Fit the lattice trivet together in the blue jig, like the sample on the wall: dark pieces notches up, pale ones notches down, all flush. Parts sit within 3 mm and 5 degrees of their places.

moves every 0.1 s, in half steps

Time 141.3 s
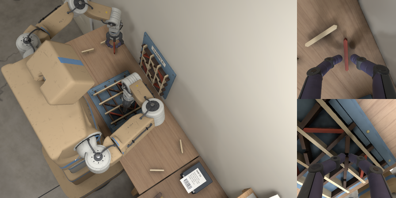C568 R505881385493600496479494402002t500491645i500509646e530786346 L486887483500600500600500507015t500516646i500484647e441786472

R495506497497500486500 L498504496
R495506497499500490500 L497504498
R497506498 L498502496
R499506497 L499500497
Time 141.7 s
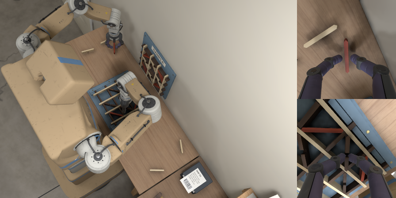C568 R504883385500600494479494403002t500491645i500509646e527787349 L486889483500600500600500507015t500516646i500484647e441787472

R499508497 L499500497
R499510497 L498500496
R499510497 L498500496
R499506497
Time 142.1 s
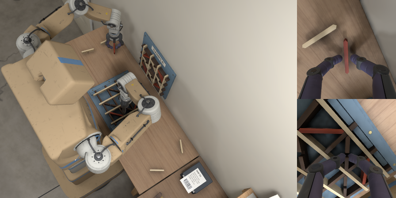C568 R505886385500600494478494403002t500491645i500509646e527789349 L486890483500600500600500507015t500516646i500484647e442787472

hold
R498498496
hold
Rt500519490i500472483 Lt500499500i500502500
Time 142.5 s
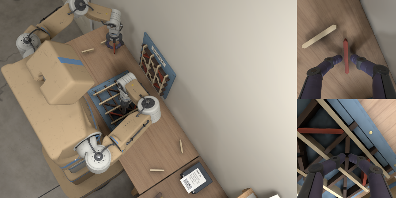C568 R504886385500600494479494403002t500491645i500509646e527789349 L486890483500600500600500507015t500516646i500484647e442787472

Rt500509496i500485494 Lt500496500i500506500
Rt500499500i500500501 L498498496
Rt500498500i500502500 Lt500496500i500506499
Rt500496500i500504500 Lt500496500i500506499
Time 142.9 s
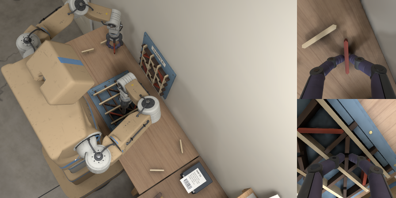C568 R504886385500600494478494403006t500489646i500511647e527789349 L486890483500600500600500507006t500512646i500489647e442788472

Ri500504499 L499488497t500500501i500501500
Rt500497500 L498476496t500493496i500513494
R501488496t500498500 L498466489t500485492i500524487
R504474493t500498500 L496460478t500479489i500530482
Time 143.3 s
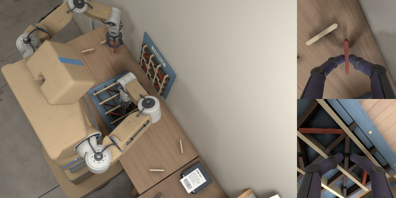C568 R505885385500600494479494402013t500485646i500515646e527789349 L486886482500600500600500507002t500510645i500492646e441785472

R521464483500508500500i500501500 L493460457499502502500t500481490
R542464466501520498500 L492464437499506502500t500481490
R563472453501528498500e545464453 L490472421496508502500t500481490
R578480441501534498500e550466440 L487480415496508502500
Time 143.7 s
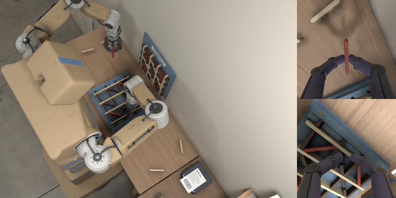C568 R513879379500600495467495406015t500484646i500515646e534783342 L484880471500600499600500503002t500510645i500492646e439780474

R584486438501538498500 L487486412498510503500
R586490435501540498500 L488488410498510503500
R588494433501540498500 L487492407496510502500
R585494437501538498500 L488492410496508502500
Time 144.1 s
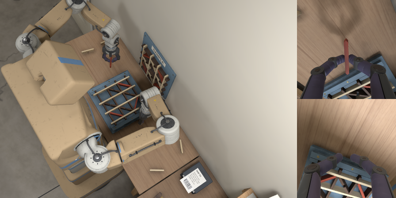C568 R533877365500600496440497420015t500484646i500515646e544780326 L482878451498600497600502496002t500510645i500492646e441779472

R588496436501540498500 L486492409496508502500
R586498435501538498500 L488494410496508502500
R587500435501538498500 L488496410496510502500
R587500438501540498500 L486498409496510502500
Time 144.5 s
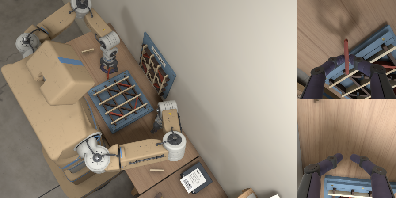C568 R551877352499600497420498440015t500484646i500515646e549780310 L479877432496600496599503489002t500510645i500492646e447780468

R584502438501538498500 L488498413497508501500
R584502438502538497500 L487498415497508501500
R583504440502538497500 L486498416496508502500
R583504440501538498500 L487500422496508502500e534508460
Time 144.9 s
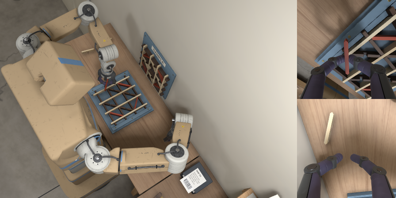C568 R569879340499600499406499465015t500484646i500515646e551781298 L477877414495600494599504484002t500510645i500492646e455782460

R577508443501536498500 L489502430496508499500e535506458
R564512451501532498500 L490502443497506501500
R547516466501524498500 L492504458497504501500
R525522481499516497500 L493510474497504501500
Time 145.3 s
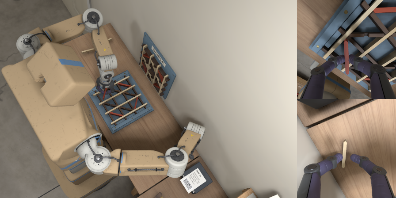C568 R582882331499600500401499485015t500484646i500515646e551785295 L476879403495600493598504479002t500510645i500492646e461784452

R510516492499510497500 L494508487
hold
hold
hold
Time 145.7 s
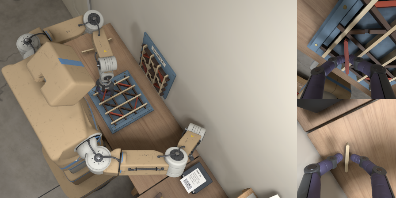C568 R583884330500600500401500488015t500484646i500515646e551786296 L476879402494600492598504478002t500510645i500492646e461785451

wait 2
R494496501 L498498503
R492496504 L497498505
hold
L496498502
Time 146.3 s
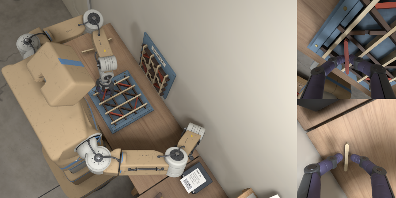C568 R583884331500600500401500488015t500484646i500515646e551786296 L476879403494600492598504478002t500510645i500492646e461785452

hold
hold
R496498499
R496502499 L496498499
R496506499 L494498501499500497500
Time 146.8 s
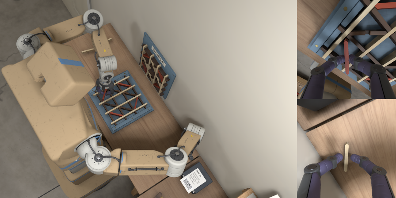C568 R583885331500600500401500488015t500484646i500515646e551787296 L475880403495600492598504479002t500510645i500492646e461785452

R494508501 L494500501
R494506501 L496502502499500497500
R497504501 L497506501
R497502501 L496508502
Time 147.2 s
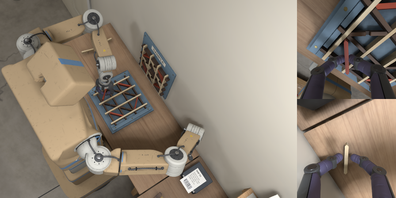C568 R583887331500600500401500488015t500484646i500515646e551788296 L475881403496600492598502479002t500510645i500492646e461786453

L496506502503502499500
R496500499 L496502502506500499500
R496502499 L498502499511500498500
R497502501 L497504498514500497500
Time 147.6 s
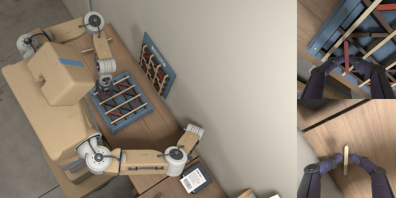C568 R582888331500600500401500488015t500484646i500515646e551788297 L475882403497600497598502478002t500510645i500492646e462786450

R497502501 L497506498509500497500
L497506498504500498500
R494500501 L496508499
L496508499
